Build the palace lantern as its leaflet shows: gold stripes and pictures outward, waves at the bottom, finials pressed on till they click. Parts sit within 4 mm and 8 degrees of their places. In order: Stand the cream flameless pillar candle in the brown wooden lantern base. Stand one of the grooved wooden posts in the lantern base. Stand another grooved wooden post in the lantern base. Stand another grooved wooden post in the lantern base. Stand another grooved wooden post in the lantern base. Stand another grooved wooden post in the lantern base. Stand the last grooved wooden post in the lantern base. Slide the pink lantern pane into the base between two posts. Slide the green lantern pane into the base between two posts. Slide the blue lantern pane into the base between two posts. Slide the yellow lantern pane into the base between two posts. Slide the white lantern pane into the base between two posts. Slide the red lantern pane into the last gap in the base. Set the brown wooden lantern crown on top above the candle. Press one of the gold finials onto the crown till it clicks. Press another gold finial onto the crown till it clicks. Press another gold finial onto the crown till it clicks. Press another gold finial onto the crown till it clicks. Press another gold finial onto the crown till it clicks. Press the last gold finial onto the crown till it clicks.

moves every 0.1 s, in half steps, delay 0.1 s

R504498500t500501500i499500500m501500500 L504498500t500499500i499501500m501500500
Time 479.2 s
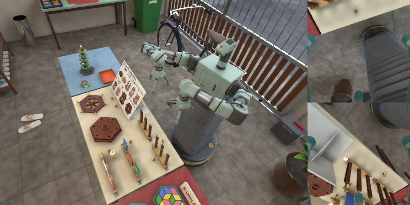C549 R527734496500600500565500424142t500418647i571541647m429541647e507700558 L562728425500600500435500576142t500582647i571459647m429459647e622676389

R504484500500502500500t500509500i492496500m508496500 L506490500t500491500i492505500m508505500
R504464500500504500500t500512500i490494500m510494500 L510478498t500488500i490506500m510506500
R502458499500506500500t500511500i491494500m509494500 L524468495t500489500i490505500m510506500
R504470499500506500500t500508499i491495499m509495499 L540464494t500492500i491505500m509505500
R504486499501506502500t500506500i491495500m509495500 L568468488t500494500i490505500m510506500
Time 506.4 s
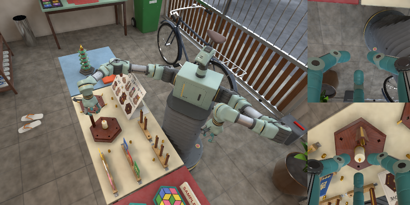C549 R422746437500600500547500588034t500476647i522512647m478512646e455698498 L603733389500600500412500547033t500524647i521488647m479488647e670682370

R618448467500486500500
R622458465499488498500
R626468466501488497500
R626474466501486497500
R628482465502486499500
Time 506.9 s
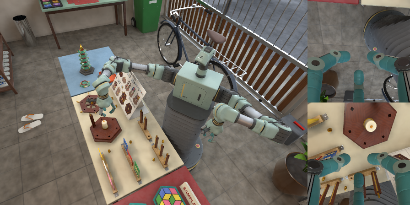C549 R448736429500600500538500593034t500476647i522513647m478512646e456693498 L603733389500600500412500547033t500524647i521488647m479488647e670682369

R627486463500486500500
R628490465499486498500
R628494465499486498500
R628500465499486498500
R627504463499486498500
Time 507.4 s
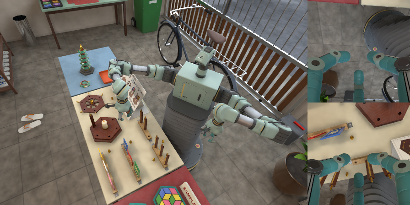C549 R476734420500600500527500596034t500476647i522513647m478512646e457691487 L603733389500600500412500547033t500524647i521488647m479488647e670682369

R625510464499488498500
R626514466499488498500
R624522467500486500500
R622528467500486500500
R619540469500486500500
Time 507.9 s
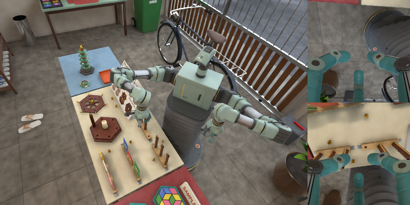C549 R505738411500600500517500599034t500476647i522513647m478512646e462692468 L603733389500600500412500547033t500524647i521488647m479488647e670682369

R612550469499486498500
R595560475499486498500
R574566481499488498500
R545568490499488498500
R523562498499490498500
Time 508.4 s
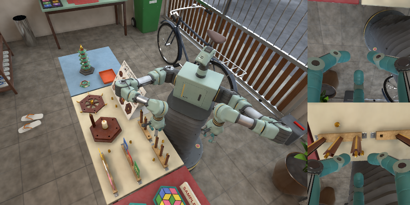C549 R525749405500600500507500600034t500476647i522513647m478512646e472699449 L604733389500600500412500547033t500524647i521488647m479488647e670682370

R507540502
hold
R501502502
hold
hold
hold
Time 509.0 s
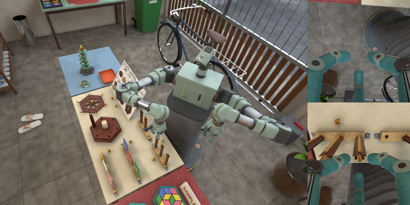C549 R528758404501600500503500600034t500476647i522513647m478512646e473705446 L604733389500600500412500547033t500524647i521488647m479488647e670682370

hold
R497498503
R495498504
hold
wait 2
R501514502
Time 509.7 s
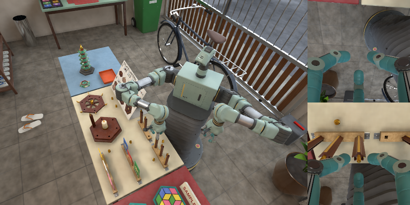C549 R528758405501600500503500600034t500476647i522513647m478512646e472705447 L604733389500600500412500547033t500524647i521488647m479488647e670682370

R499530503
R500556504
R499572503t500505500i496497500m503498500
R500574504t500506500i495497500m504498500
R501562502t500506500i495497500m504498500
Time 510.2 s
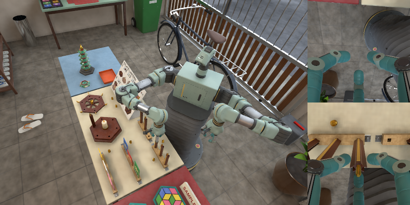C549 R528769405501600500503500600030t500478647i520512647m479512646e472711447 L604733389500600500412500547033t500524647i521488647m479488647e670682370

R501536502t500506500i495497500m504498500
R501516502t500506500i495497500m504498500
Rt500506499i495497499m504498500
Rt500506499i494497499m504498500
Rt500505500i495497500m504498500
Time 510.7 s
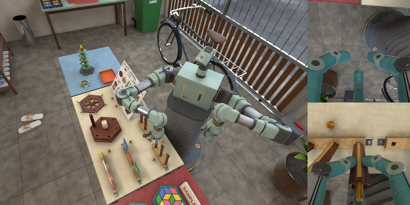C549 R528776405501600500503500600014t500487647i513507647m485509647e472717447 L604733389500600500412500547033t500524647i521488647m479488647e670682370

Rt500501500i499500500m501499500
Rt500509495i488493493m513492493
Rt500518488i477486482m524485483
Rt500525483i470482474m532481474
Ri471483475m530482475
